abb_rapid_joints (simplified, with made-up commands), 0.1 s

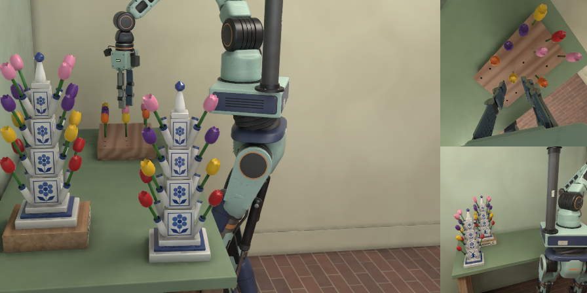R joints 54 46 55 116 -53 48 40, 454 -82 177, 0 0 -100, -14 -99 0, 42. Torso joints 425. Base. Camera -264 1878 643, 18 -94 -29, -98 -19 3
MoveAbsJ [54.5,45.5,55.2,116.3,-52.6,47.5,40.5], v10, fine, tool0;
g_MoveTo 41.8;
Set_torso [424.9];
Set_base [0.0,0.0,0.0];

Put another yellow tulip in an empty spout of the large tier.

MoveAbsJ [54.0,45.8,54.6,116.4,-53.0,47.1,40.9], v30, fine, tool0;
Set_base [0.0,0.1,0.0];
